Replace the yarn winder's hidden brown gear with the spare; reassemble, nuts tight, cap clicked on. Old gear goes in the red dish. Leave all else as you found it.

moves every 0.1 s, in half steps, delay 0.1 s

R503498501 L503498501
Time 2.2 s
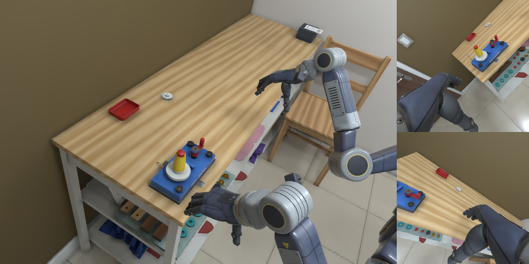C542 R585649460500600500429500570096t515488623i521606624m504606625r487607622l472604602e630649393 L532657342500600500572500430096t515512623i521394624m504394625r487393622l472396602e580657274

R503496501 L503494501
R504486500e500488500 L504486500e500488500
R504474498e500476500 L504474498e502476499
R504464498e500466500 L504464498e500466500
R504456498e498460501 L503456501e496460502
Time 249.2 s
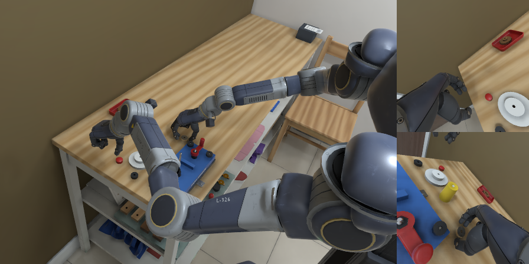C542 R517705462500600500402500520039t515520624i524574625m506574626r490540566l479539559e617630467 L457683417500600500585500447039t515480624i524427625m506426625r490460566l478461559e508632329

Rt500504500i500496500m500495500r500501500
Rt500505500i500495500m500494500
Rm500494500
Rt500504500i500495500m500494500
Rt500504500i500495500m500494500
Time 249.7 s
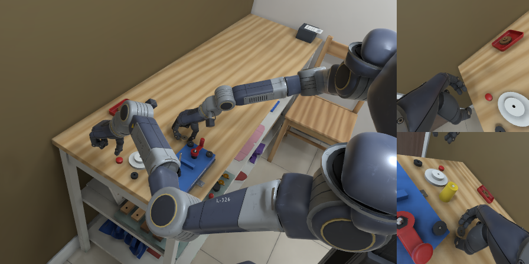C542 R517705462500600500402500520028t515525624i524569625m506567626r490540566l479539559e617630467 L457683417500600500585500447039t515480624i524427625m506426625r490460566l478461559e508632329

Ri500495500m500494500
Rt500504500i500495500m500494499
Rt500501500i500495500m500499499
Rt500499500i500495500
Rt500501500i500499500m500499500
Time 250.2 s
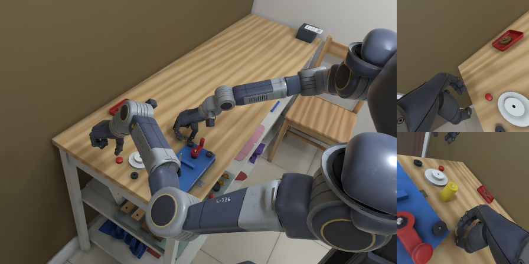C542 R517705462500600500402500520021t515526625i524562626m506562625r490540566l479539559e617630467 L457683417500600500585500447039t515480624i524427625m506426625r490460566l478461559e508632329

Rt500507498i499499499m500496499
Rt501511498i499498499m500495499r500500497l500500497
R501494497t500509498m500496499
R502476495t500508498i500496499m500496498r500500497
R505452491m500495498r500500497l501501498
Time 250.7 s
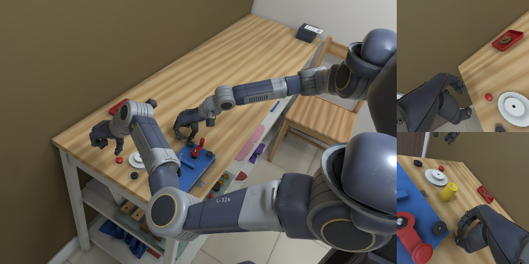C542 R517703462500600500402500521019t515528624i524563625m506562626r490540563l479540557e618630467 L457683418500600500585500447039t515480624i524427625m506426625r490460566l478461559e508632329

R509434475t500508498l501501498
R511422459r500500497l501501498e509480511
R514416451t501509498i499496499m500495498r500500497l500500498e505478513
R515418444t501510498i499495499m500494498l500500498e502482510
R520438429500502500500t501511497i499495498r500501497l500500498e496496502
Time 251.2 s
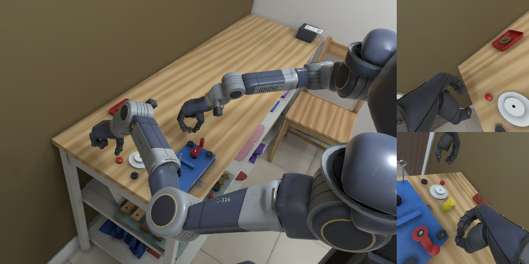C542 R520682451500600500402500521018t516528624i524562625m506561625r490540559l479540553e621625470 L457683417500600500585500447039t515480624i524427625m506426625r490460566l478461559e508632329

R526466417l500501498
R524498418
R520522430499502498500
R513534455m499494497r500501499
R505532481
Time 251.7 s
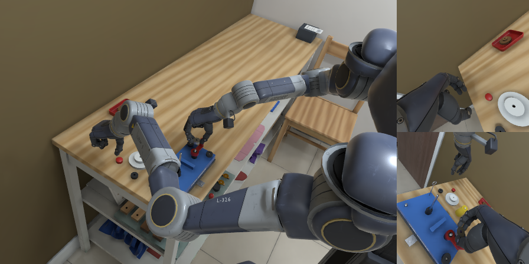C542 R525682433500600500403500522018t516529624i524562625m506561625r490541557l478541551e620632465 L457683417500600500585500447039t515480624i524427625m506426625r490460566l478461559e508632329

R502520495
hold
hold
hold
R500498500
R499500503
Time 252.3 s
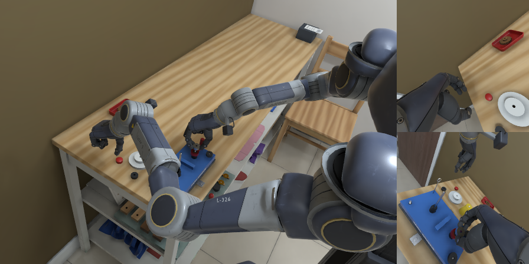C542 R525685433501600500403500522018t516529624i524562625m506561625r490542556l478541551e621633464 L457683417500600500585500447039t515480624i524427625m506426625r490460566l478461559e508632329

R498504501
R500506500
R502508499
R504508498
R503508497
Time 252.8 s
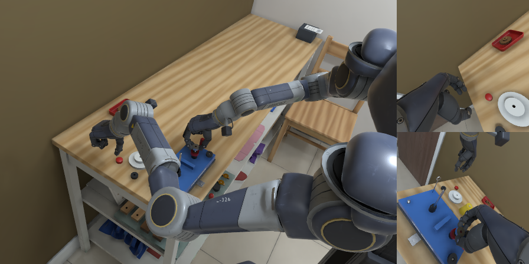C542 R525687433501600500403501522018t516529624i524562625m506561625r490542556l478541551e621634464 L457683417500600500585500447039t515480624i524427625m506426625r490460566l478461559e508632329

R501508497
R499506498
hold
R501498497
Re496494506
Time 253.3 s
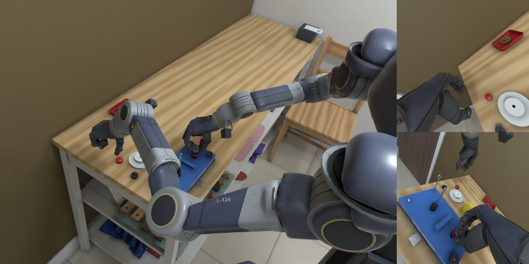C542 R525688433501600500402500522018t516528624i524562625m506561625r490542556l478541551e621634463 L457683417500600500585500447039t515480624i524427625m506426625r490460566l478461559e508632329

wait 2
Rt500506499i499498500m500497499
Rt501500500i500500501m500499500
Rt500498500i500501500m500501500
Rt500497500i500503500m500503500
Ri500504499m500504499
Rt500498500m500503500
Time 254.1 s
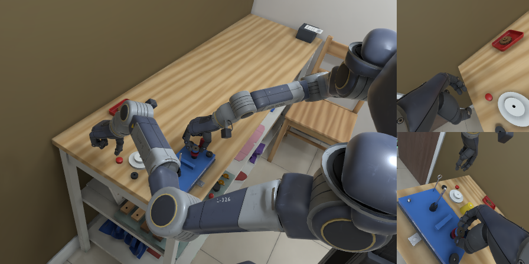C542 R525688433500600500403500522023t516526624i524564625m505563625r490542556l478541551e621633464 L457683417500600500585500447039t515480624i524427625m506426625r490460566l478461559e508632329

Rt499500500i500502500m500504500r500499502l500499501
Ri500502500l500499504
R502500499501500502500m501503500r500499506l500499503
R504500498i500501500r500499504l501499505
R510500483l501499504
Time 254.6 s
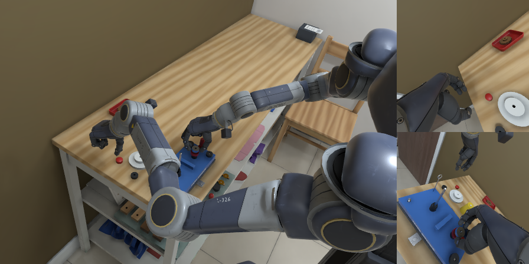C542 R525688433500600500403500522028t515525624i524568625m506568625r490541561l478540555e621634464 L457683417500600500585500447039t515480624i524427625m506426625r490460566l478461559e508632329

R521500456r500500502l501499504
R524498466r500500502l500500502
R520498507m500495499r500500502
R516500543m499491498r500500502l500500501
R521502560m498488497r500500502 L504498498
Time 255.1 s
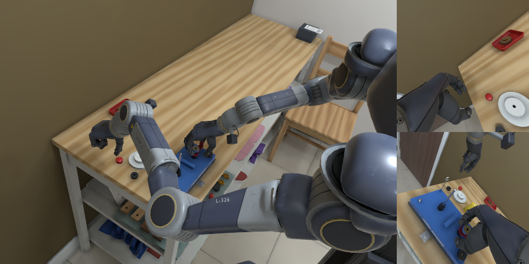C542 R528688430499600500402499521033t515525624i524568625m508578627r490540564l479539559e625634463 L456683417500600500585500447039t515480624i524427625m506426625r490460566l478461559e508632329

R502502556i499498500m498485497
R463502542i497490499m499490497e458484520
R447500508i498491499m500500501
R463498470i499498500m500504501
R482498447
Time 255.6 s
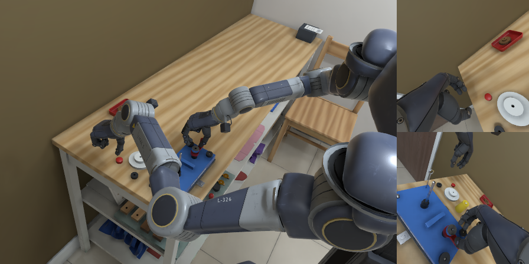C542 R522689438500600500402500522026t515525624i524567625m506565625r490540566l479539560e618632466 L457683418500600500585500447039t515480624i524427625m506426625r490460566l478461559e508632330

R484496437i500502500
R506496439499498503500t511504501
R545498453t517513500e530510489
R557500491t507508499
R536498528t500502500
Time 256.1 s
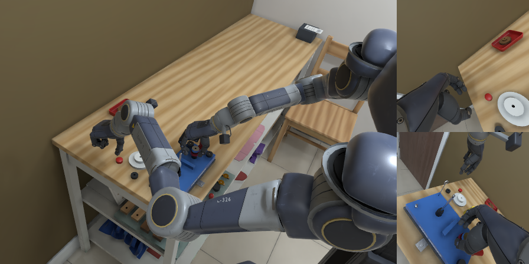C542 R526688426499600501402499521028t517525624i523568625m506568625r490540566l479539560e621635463 L456683417500600500585500447039t515480624i524427625m506426625r490460566l478461559e508632329

R520500552t497499500
R522502567m499493498
R503502558m499487497
R462502542i498490499m500491498
R443498505i499492499m500499500e436502508
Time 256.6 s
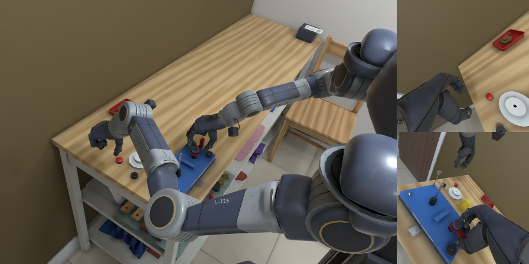C542 R528688439499600500402499521029t515525624i524571626m506567625r490540566l479539560e623629466 L457682417500600500585500447039t515480624i524427625m506426625r490460566l478461559e508632329

R464498467i500498500m500502501e449512498
R482498447
R485498439i500501500
R508498438t512503501
R545496448t519511501
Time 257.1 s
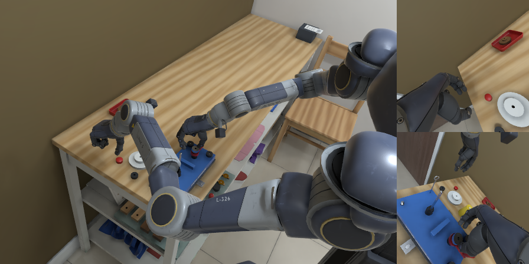C542 R521689431500600501402500522039t503514624i524568625m506568626r490540566l479539560e615634464 L457682418500600500585500447039t515480624i524427625m506426625r490460566l478461559e508632330

R556498489
R535500526t501502500e540476513
R520502552t497500500
R520502568t497499500m498494498
R503502558m498488497
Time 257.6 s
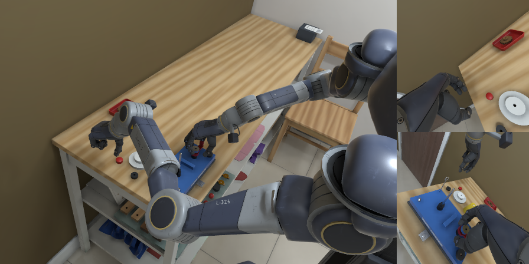C542 R528688432498600500402498520034t516526624i525573626m507577628r490540566l479539560e626629466 L456683417500600500585500448039t515480624i524427625m506426625r490460566l478461559e508632329

R464502544i497491499m499491497
R446498506i498492499m500499500
R463498470i500498500e448514496
R482498447i501500500m500502501e462520488
R486498436e462526483
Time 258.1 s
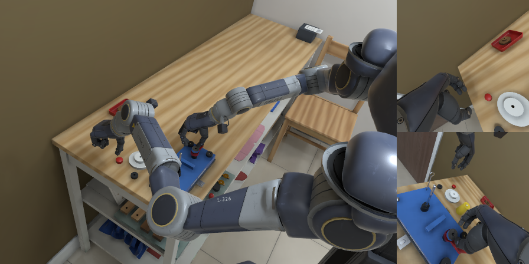C542 R521689437500600501402500522029t509524624i523567625m506567625r490540566l479539560e616630467 L457683418500600500585500447039t515480624i524427625m506426625r490460566l478461559e508632330

R506498439t511504500i500501500e485524485
R544498451t517512500e528514488
R557498491t507508499
R536498528t500502500
R520500552t497499500
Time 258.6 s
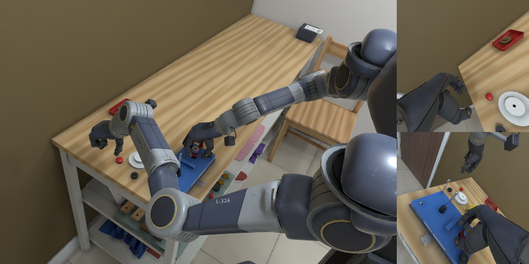C542 R528688427499600500402499521029t518527624i524568625m507573627r490540566l479539560e622632465 L456683417500600500585500448039t515480624i524427625m506426625r490460566l478461559e508632329

R522502567m499493498
R503502558m498488497
R462502542i497490498m500491497
R444500506i498491499m500499500e436500508
R464498467i500498500
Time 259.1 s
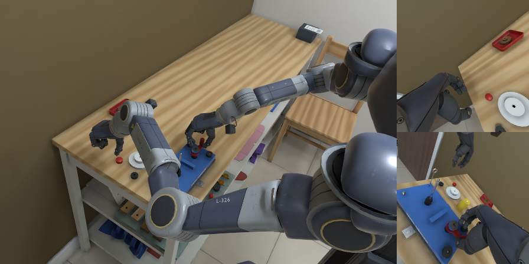C542 R524688440499600500402499522027t515525624i523568625m506566624r490540566l479539560e619627469 L457682418500600500585500447039t515480624i524427625m506426625r490460566l478461559e508632329

R482498447i500501501m500502501
R485498439
R501496452t512504501i500501500m500501500
R526496489t519511501
R533500521t512513500
